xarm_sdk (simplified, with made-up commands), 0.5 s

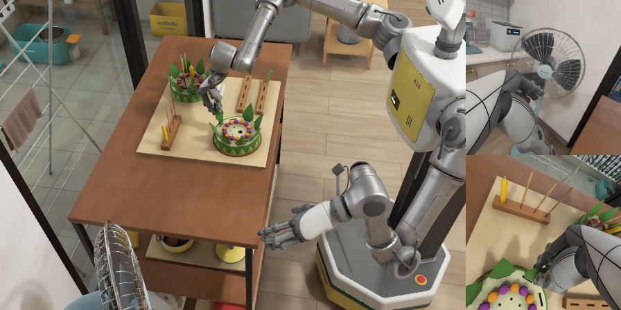R 688 -239 118, -27 24 -93, 69 -62 -36, 3, tips 17 41 135, 26 60 136, 7 61 135, -10 43 70. L 601 341 228, 50 -53 -68, -78 -62 -9, 104, tips 9 10 133, 25 -112 135, 7 -113 135, -11 -113 131. Camera 793 961 1155, -9 -68 -73, -99 16 -3
right.set_servo_cartesian([687.7, -239.1, 118.2, -158.8, 0.1, 48.1])
right.set_gripper_position(25)
right.move_thumb(16.9, 41.1, 134.8)
right.move_index(25.8, 59.9, 135.7)
right.move_middle(6.7, 61.0, 135.4)
right.move_ring(-10.4, 43.1, 70.0)
left.set_servo_cartesian([600.5, 341.4, 228.3, -172.5, -46.7, -57.0])
left.set_gripper_position(850)
left.move_thumb(8.8, 9.9, 133.1)
left.move_index(24.9, -112.4, 134.9)
left.move_middle(6.5, -112.7, 135.3)
left.move_ring(-11.4, -113.2, 131.3)

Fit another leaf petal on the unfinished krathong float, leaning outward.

right.set_servo_cartesian([687.7, -238.3, 109.1, -158.8, 0.1, 48.1])
right.set_gripper_position(1)
right.move_thumb(16.9, 43.2, 134.3)
right.move_index(25.3, 59.1, 135.6)
right.move_middle(6.6, 59.5, 135.3)
right.move_ring(-10.4, 43.2, 70.3)
left.set_servo_cartesian([600.5, 341.4, 228.3, -172.5, -46.7, -57.1])
